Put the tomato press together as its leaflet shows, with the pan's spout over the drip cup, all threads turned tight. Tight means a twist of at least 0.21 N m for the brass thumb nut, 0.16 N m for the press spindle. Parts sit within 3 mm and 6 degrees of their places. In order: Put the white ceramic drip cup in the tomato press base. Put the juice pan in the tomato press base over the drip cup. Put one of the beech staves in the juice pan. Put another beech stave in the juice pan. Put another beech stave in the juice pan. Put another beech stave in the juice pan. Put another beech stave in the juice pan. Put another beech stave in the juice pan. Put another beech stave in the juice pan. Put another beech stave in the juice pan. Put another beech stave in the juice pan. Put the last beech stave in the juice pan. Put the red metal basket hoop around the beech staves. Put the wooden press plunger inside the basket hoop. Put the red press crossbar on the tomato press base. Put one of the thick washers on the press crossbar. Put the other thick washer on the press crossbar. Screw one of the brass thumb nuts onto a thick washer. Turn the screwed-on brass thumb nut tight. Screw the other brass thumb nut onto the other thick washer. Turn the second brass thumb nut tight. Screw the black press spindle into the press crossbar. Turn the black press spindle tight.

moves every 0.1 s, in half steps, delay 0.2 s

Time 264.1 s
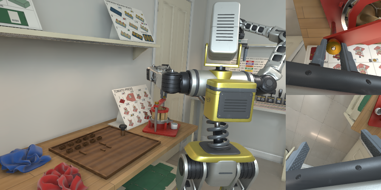C511 R642508577500600500400500492110e683479523 L539583626500600499424500435028e514532558

hold
hold
hold
hold
L500498500
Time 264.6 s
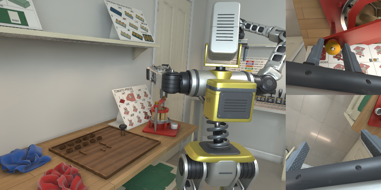C511 R642508577500600500400500492110e683479523 L539583625500600499423500436040e514532558

L500482500
L499462498500500500533
L486454485500486500500
L467458469500468500500
L443472448500448500500
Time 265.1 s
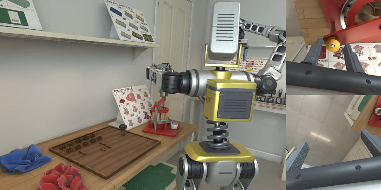C511 R642508577500600500400500492110e683479523 L539578625500600499424500435072e512529557

L427490429500432500500e390512449
L420510417500424500500
L416528415499422498500
L417540417499420498500
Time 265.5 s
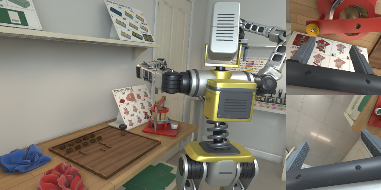C511 R642508577500600500400500492110e683478523 L523574610500600501464501407073e490531547

L417546417497420499500
L417552417497420499500
L417556417498420501500
L419558416500422500500
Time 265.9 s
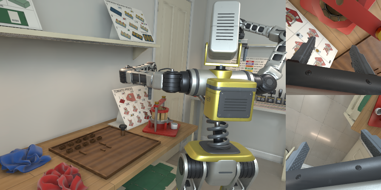C511 R642508577500600500400500492110e683478523 L507582594501600500517500401073e471536528

L419556416500422500500
L417556417497420499500
L418556419497422499500
L425554426500428500500
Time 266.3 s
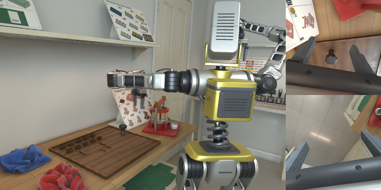C511 R642508577500600500400500492110e683478523 L488594576500600501570500429073e460538506

L435550434500438500500
L453544453500456500500
L475536473498474501500
L488520488498488501500
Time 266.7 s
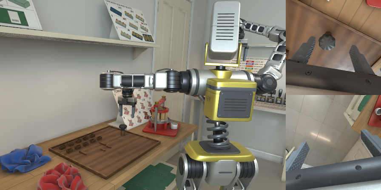C511 R642508577500600500400500492110e683478523 L473606560500600500596500472073e458537490

hold
hold
hold
L501514502500502500489
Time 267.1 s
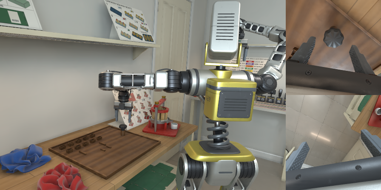C511 R642508577500600500400500492110e683478523 L470610558500600500598500480073e458537489

L501528502
L500534500
L500534500
L500528500
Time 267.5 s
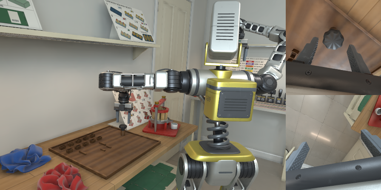C511 R642508577500600500400500492110e683478523 L470614558500600499598500480062e458538491

L500522500
L500514500
L500506500
hold
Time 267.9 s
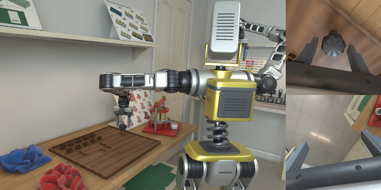C511 R642508577500600500400500492110e683478523 L470619558500600499598500480062e458539492

L500500500502500499477
hold
L500500500500500500500
hold
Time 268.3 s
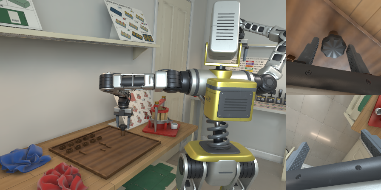C511 R642508577500600500400500492110e683478523 L470620558500600500598500480049e458539492

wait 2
L500480500
L500456500
L504434502500496500500
L509422507500492500500
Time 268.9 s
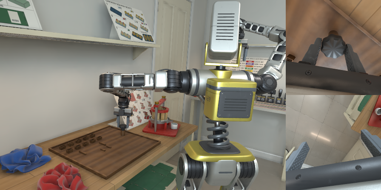C511 R642508577500600500400500492110e683478523 L470615558500600500598500480049e458538490

L521420515500482500500
L536422525500470500500
L553422538498454501500
Re500502500 L567422549497442499500e507498566
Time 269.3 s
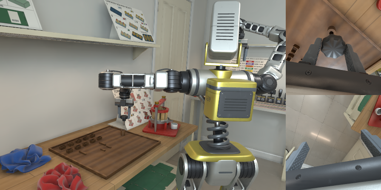C511 R642508577500600500400500492110e683478523 L474600561500600501600500490049e458536491

L575424555500434500500e512494579
L580428559500428500500e519492586
L584438559500426500500e527490591
L584446559500424500500e538482589
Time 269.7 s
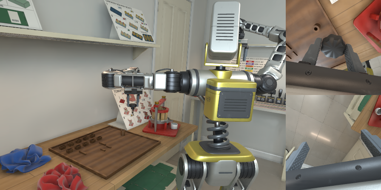C511 R642508577500600500400500492110e683479523 L489583571500600500594500535049e461536508

L583456560500424500500
L583462560500426500500
L584466562502426499500
L583472560502426499500
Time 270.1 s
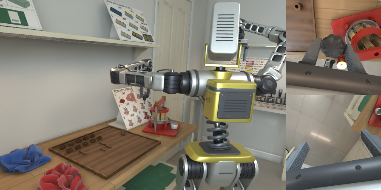C511 R642508577500600500400500492110e683479523 L510571586500600500554501584049e471532528

L578480556500430500500
L568488548500438500500
L548500534502456499500
L529510520502474499500
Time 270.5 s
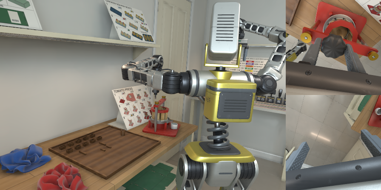C511 R642508577500600500400500492110e683479523 L525566597500600499510501599049e484529543

L512510509500488500500
L504502502500496500500
L500500500
hold
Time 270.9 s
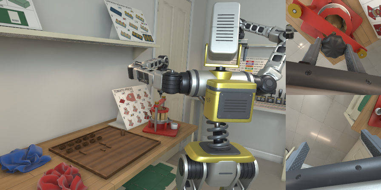C511 R642508577500600500400500492110e683479523 L531567600500600500492500600049e488529545

hold
L500508500
L500518500
L500522500
L500520500
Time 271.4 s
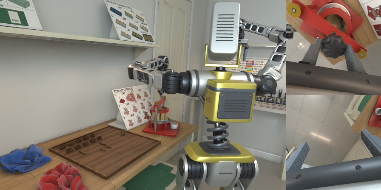C511 R642508577500600500400500492110e683479523 L531569601500600500493500600049e487530545

L500520500
L500520500
L500518500
L500516500
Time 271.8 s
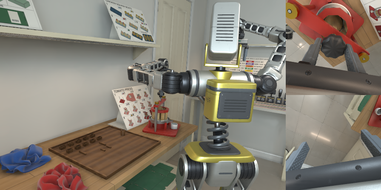C511 R642508577500600500400500492110e683479523 L531574601500600500493500600049e487532545

L500510500
hold
hold
L500502500500534500500
